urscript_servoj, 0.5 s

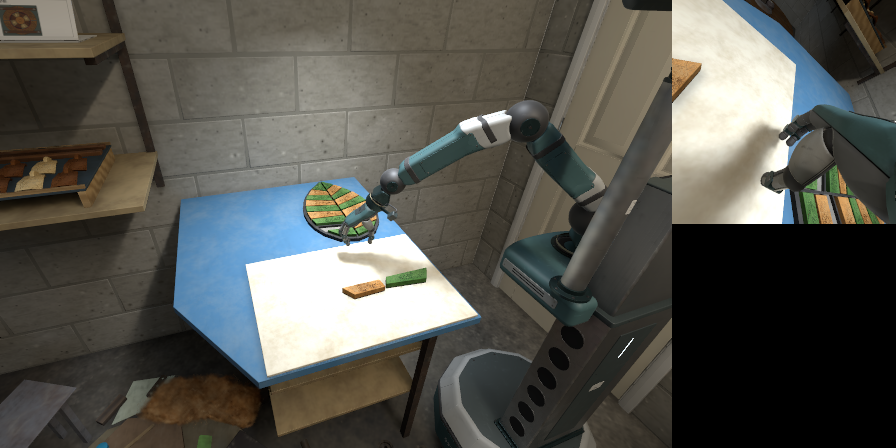R joints -59 40 90 20 -10, 377 544 68, 3 -15 -99, 39 91 -13, 56, tips 15 11 124, 21 82 126, 4 82 125. Torso joints 567. Base. Camera -440 921 711, 79 -29 -54, -33 -95 2
servoj([-1.0280, 0.6985, 1.5633, 0.3538, -0.1745])
rq_move(107)
set_thumb([0.015, 0.011, 0.124])
set_index([0.021, 0.082, 0.126])
set_middle([0.004, 0.082, 0.125])
set_torso([0.567])
set_base([0.000, 0.000, 0.0000])

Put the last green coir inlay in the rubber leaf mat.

servoj([-1.0264, 0.7007, 1.5605, 0.3553, -0.1751])
set_index([0.022, 0.082, 0.126])
set_base([-0.049, 0.000, 0.0012])
